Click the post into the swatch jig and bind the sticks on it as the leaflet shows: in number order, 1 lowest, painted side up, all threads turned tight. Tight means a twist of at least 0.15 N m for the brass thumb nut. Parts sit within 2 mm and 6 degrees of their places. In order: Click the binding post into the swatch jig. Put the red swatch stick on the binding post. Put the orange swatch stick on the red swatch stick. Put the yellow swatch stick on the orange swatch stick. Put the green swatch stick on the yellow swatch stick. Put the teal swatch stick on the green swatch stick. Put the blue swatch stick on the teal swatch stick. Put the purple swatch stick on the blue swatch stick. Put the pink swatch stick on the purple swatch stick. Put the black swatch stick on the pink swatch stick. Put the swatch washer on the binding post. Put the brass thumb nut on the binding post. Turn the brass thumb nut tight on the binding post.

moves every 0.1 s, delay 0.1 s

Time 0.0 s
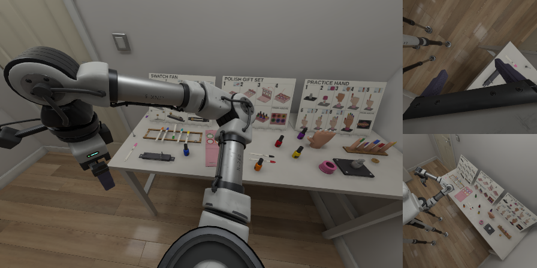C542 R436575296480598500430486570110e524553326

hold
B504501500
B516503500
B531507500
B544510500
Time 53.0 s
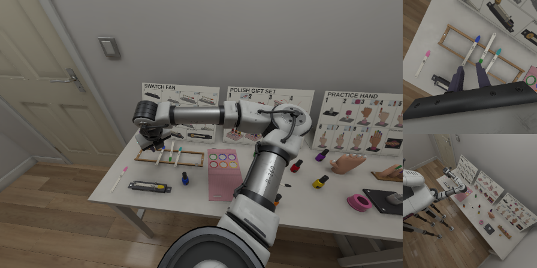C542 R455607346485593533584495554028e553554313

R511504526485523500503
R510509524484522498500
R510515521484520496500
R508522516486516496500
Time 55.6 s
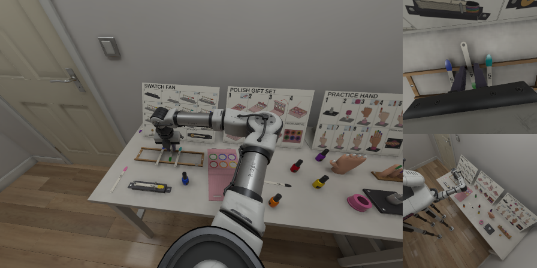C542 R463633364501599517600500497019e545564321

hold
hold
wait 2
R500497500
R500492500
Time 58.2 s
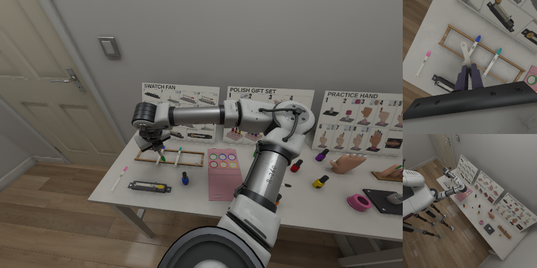C542 R454607342483592535578491562009e553551312

R491501469496475490500
R492503470493477489500e484503512
R493505470491478489500e480503513
R493509471489478489500e478504514
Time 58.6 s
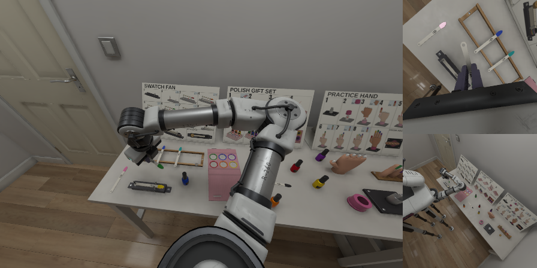C542 R449608328486596524548486586009e548551316

R494514473488480489500
R495522478489484491500
R497526485492488493500
R499524491495493496500
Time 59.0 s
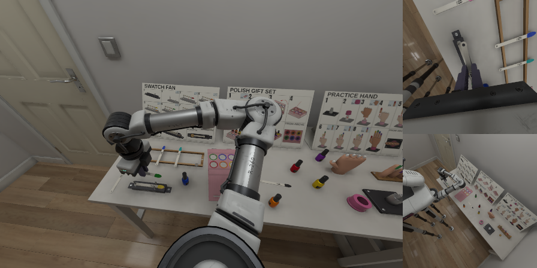C542 R447614317496600505519496598009e538554322

R499519496
R500511499
R500504500
R500501500500500500500
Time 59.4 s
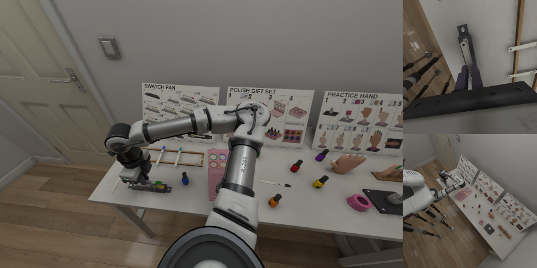C542 R446623314500600500513500599009e535558324

hold
hold
hold
R500502501
R500505501500499500500
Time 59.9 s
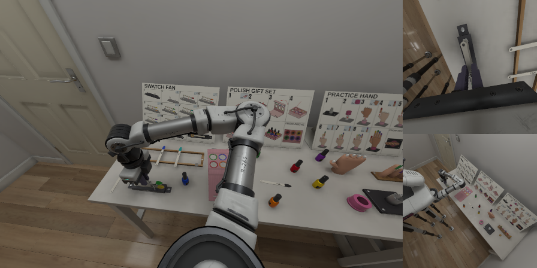C542 R446623314500600500513500599009e535558324

R500506500
R500506500
R500505500
R500504500
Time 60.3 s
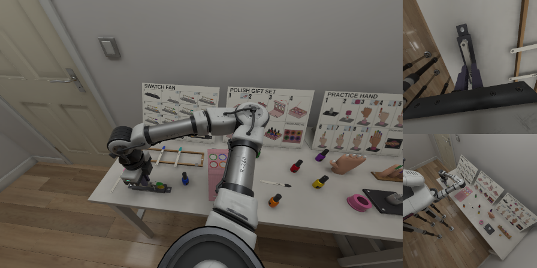C542 R446626315500600500512500599009e535559325

R500502500
hold
hold
R500502500
R500504500
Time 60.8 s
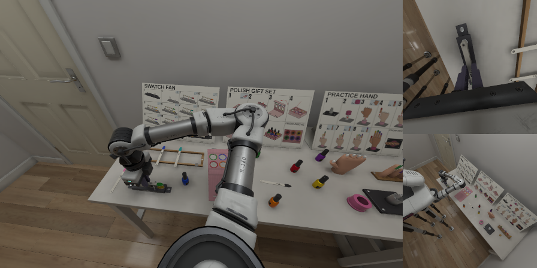C542 R446627315500600500512500599009e535559325

R500505500
R500505500
R500504500
R500504500
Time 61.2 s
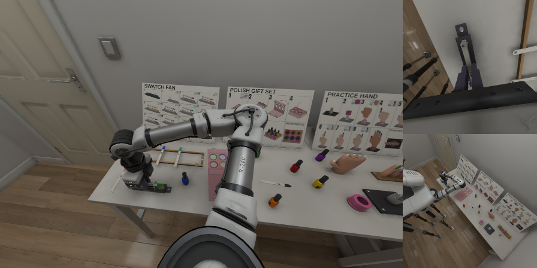C542 R446629315500600500512500599009e535560325

R500504500
hold
R500501500
hold
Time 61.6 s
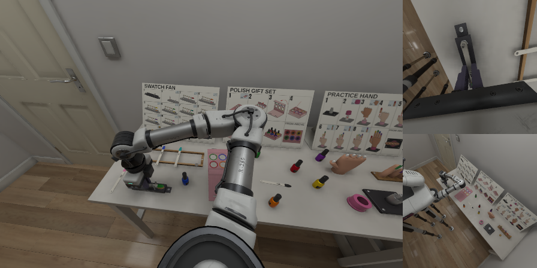C542 R446630315500600500512500599009e535561325

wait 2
R501501500
R501503500
R500503500
R500503500500500500510
R500502500500500500509
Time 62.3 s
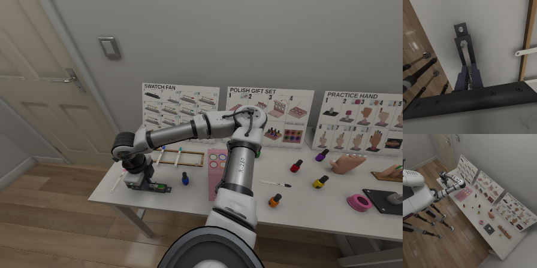C542 R446631315500600500512500599009e535561325

hold
hold
hold
hold
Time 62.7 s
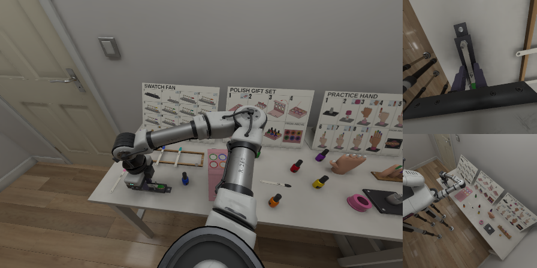C542 R446631315499600500512500599019e535562325

hold
hold
R500489500
R501476501
R502466503502497501500
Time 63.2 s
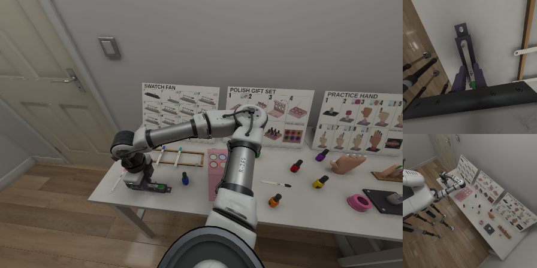C542 R446628315500600500512500599018e535561325

R503462506504493503500
R506466512508488504500
R507473517512483505503
R508482522514480505500
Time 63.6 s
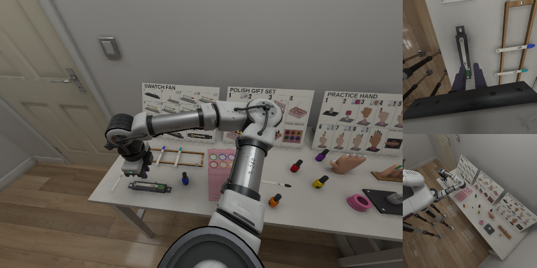C542 R448613319494599509498491600018e540554321

R509490524515479504505
R509495527515478501500
R510498527514477498503
R513500524512476496500
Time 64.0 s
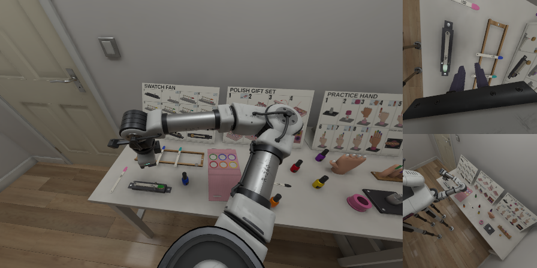C542 R452608330485595528467469589026e550555316

R516500521510476493503
R517500518507476490500e514504491
R518500517504476489500e511504492
R517500518500476488500e508503495
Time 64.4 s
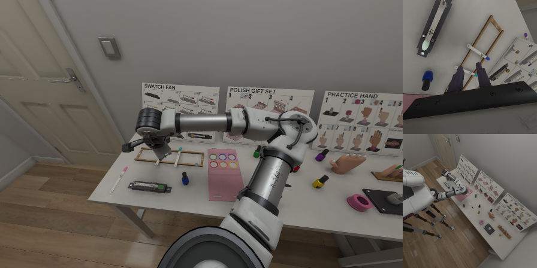C542 R459608338484593534434465567029e557558311

R516501518497476488500
R515503517494477488500
R515504516491478488503
R514507514488478489500
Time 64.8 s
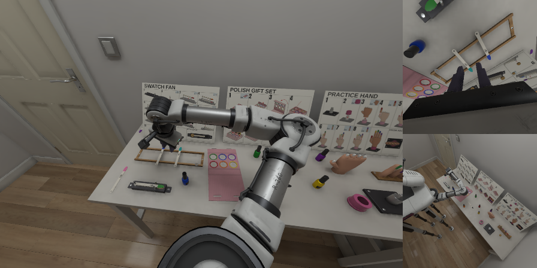C542 R467609346491597523410482540029e559559310

R512512513486479491500
R510519511488484494500
R508524507491489496500
R504523503495494498500
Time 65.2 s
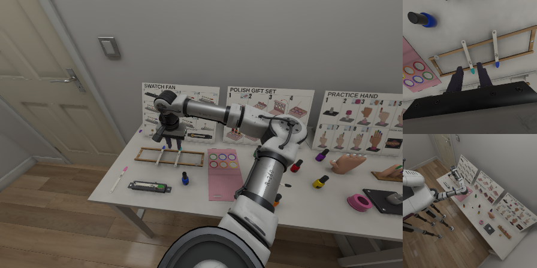C542 R472616351498600503401498516032e556562314

R501518501499497499500
R500511500
hold
R500501500
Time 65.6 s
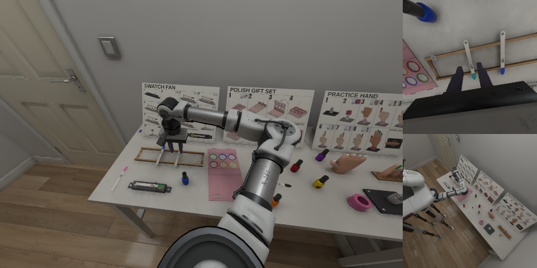C542 R473622351500600500401500511032e555566315

hold
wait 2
R500509501499501500490
R500518502499501500487
R500522503
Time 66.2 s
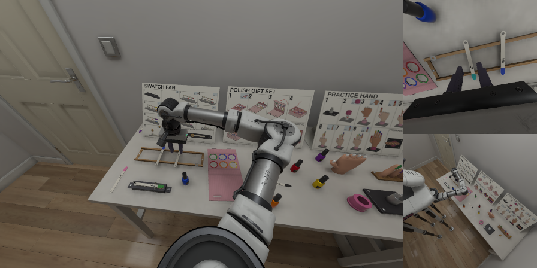C542 R473624352500600500401500512032e555567316

R500521502
R500516501
R500510500
hold
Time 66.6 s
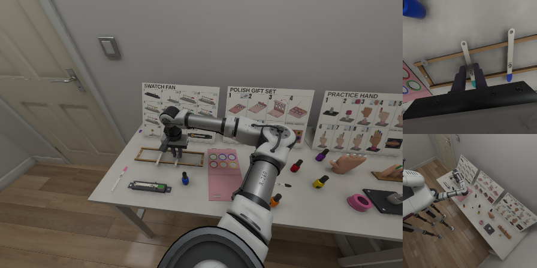C542 R473633353500600500401500512019e555571316

hold
R500500500500501500481
hold
hold
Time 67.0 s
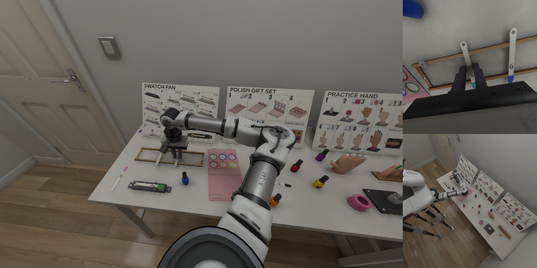C542 R473634352500600500401500513019e555572316

hold
hold
hold
hold
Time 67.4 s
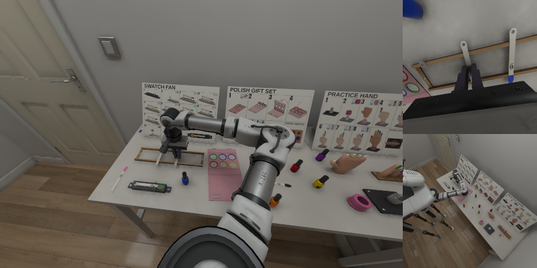C542 R473634352500600500401500513009e555572316

R500496500
R500491500
R501483500
R500476500
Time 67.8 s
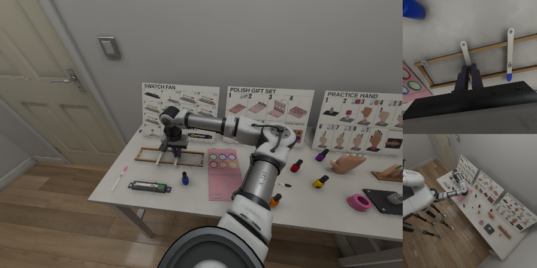C542 R473631352500600500401500513009e555571316

R500473500
R500475500
R500483500
R500491500
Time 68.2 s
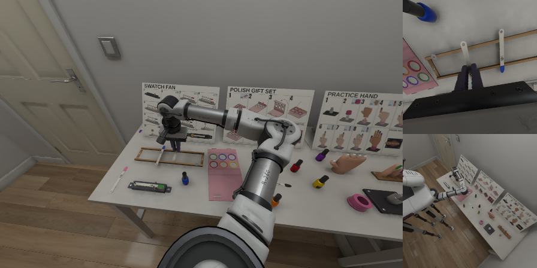C542 R473620352499600500401499513009e555566315

R500497500
hold
hold
R497492498504503501500
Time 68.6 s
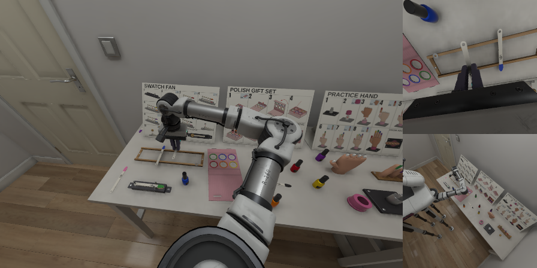C542 R473619352500600500401500513009e554564315

R495483495507508502500
R492479491510513505500
R489481488512517507500
R487487486513520509500e509493491
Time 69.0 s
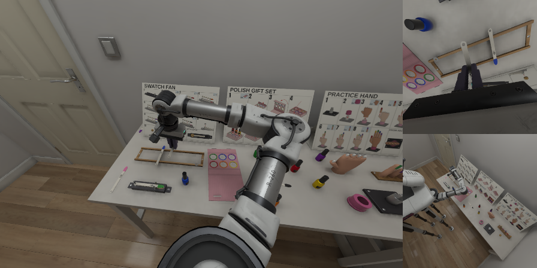C542 R470612350495599512404492527009e556561313

R486492485512521510500
R486496484509522511500
R485498482506522512500
R484499482502523512500
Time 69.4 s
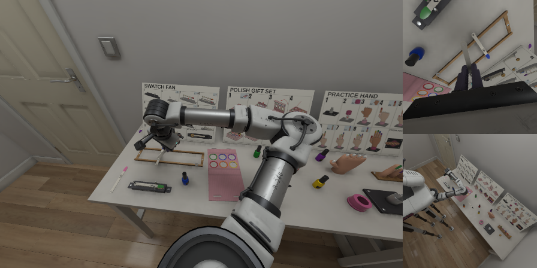C542 R464608343488594531420472554009e559557310

R483499482499524512500
R482500482495524511500
R483501481493523510500
R485501478490523507500
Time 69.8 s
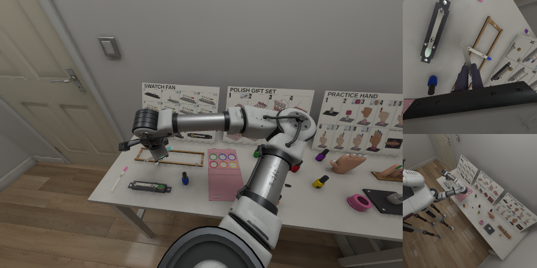C542 R456608335484593533450463578009e556556312

R487501475488523505500
R489502474486523502500
R491505474485522499500
R492509476485521496500e475498513
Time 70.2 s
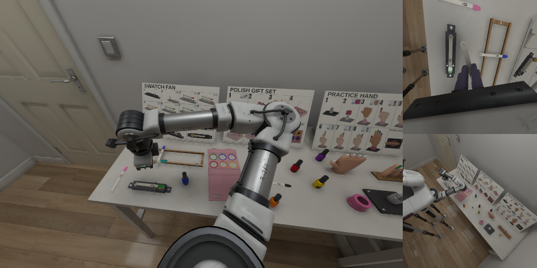C542 R450609324487597520482477596009e549554316

R492514478486520494500
R492520483488516494500
R494525488491512495500
R497524493495507498500
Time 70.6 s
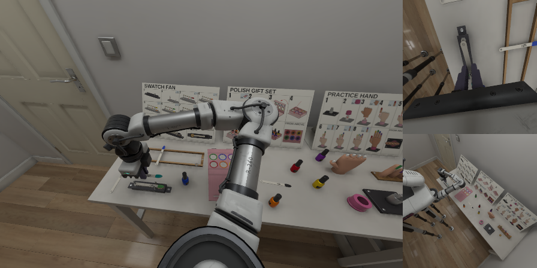C542 R447616316499600503508497600009e538554322

R499518497
R500510499500500500500
R500504500
hold
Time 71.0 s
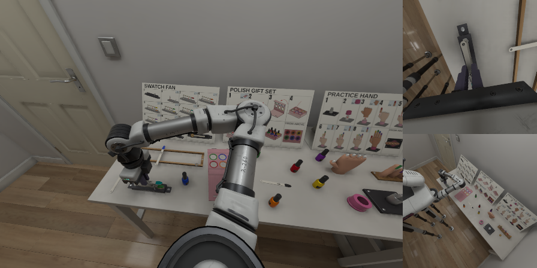C542 R446623314500600500512500599009e535557324

hold
R501503500
R501505501
R501506501
R500505500
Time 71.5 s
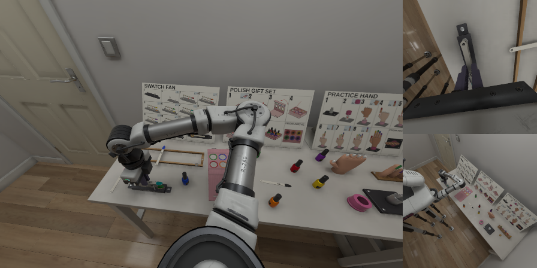C542 R446624314500600500512500599009e535557324

R500505500
R500504500
R500502500
hold
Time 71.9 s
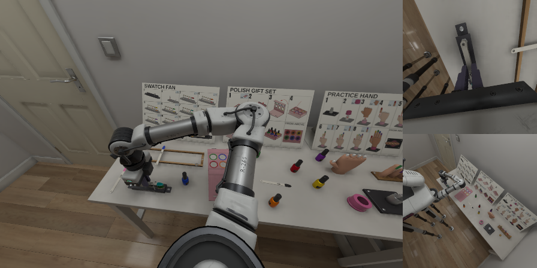C542 R447627315500600500512500599009e535558324

hold
R500502500
R500505500
R500505500
R500504500
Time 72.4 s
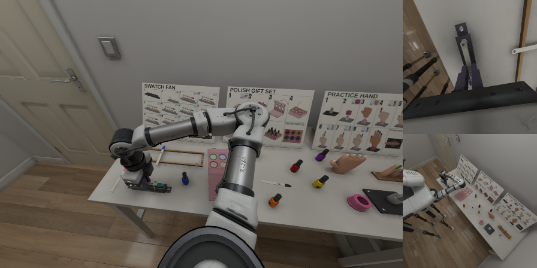C542 R446628315500600500512500599009e535559325

R500505500
R500504500
R500503500
R500503500
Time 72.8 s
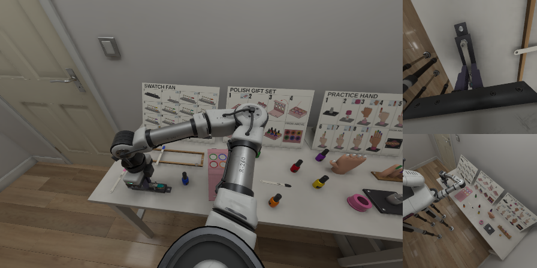C542 R446630315500600500512500599009e535560325

hold
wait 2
R500501500
R500502500500500500510
R500503500500500500509
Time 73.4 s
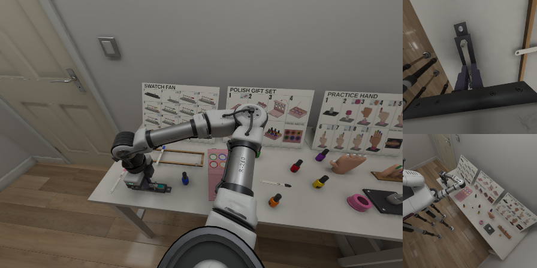C542 R446630315500600500512500599009e535560325

hold
hold
hold
hold
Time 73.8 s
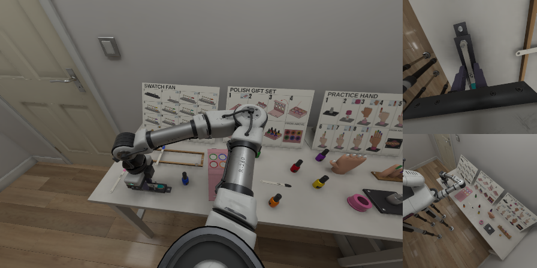C542 R446631314500600500512500599019e535561325

hold
hold
R500488500
R500476501
R500467504502497501500
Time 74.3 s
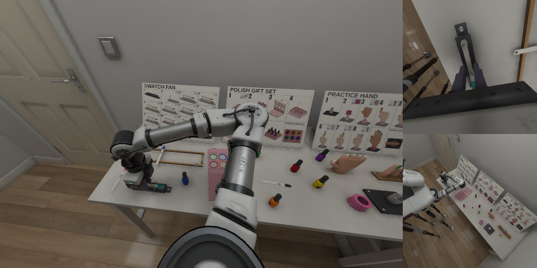C542 R446627315500600500512500599018e535560325

R500463507505493503500
R500467513509488505500
R500475518512483506503
R499485522514480506500
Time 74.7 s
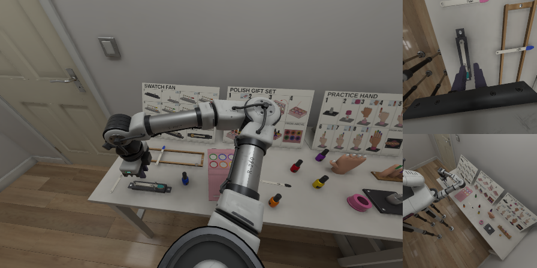C542 R446613319494599510499490599018e539553321

R499492523515478504505
R499496524515477502500
R500497525514477500503
R501499524512477497500
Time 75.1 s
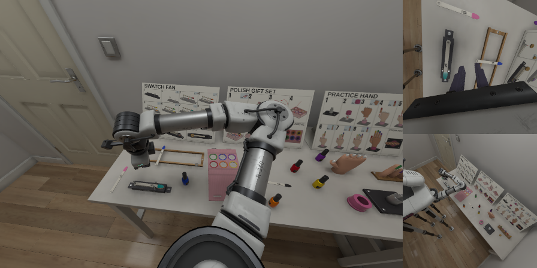C542 R446609329483595528467468589026e546554318

R501500524510476494503
R501500524507476492500
R502500524505476490500
R503500523502476489500
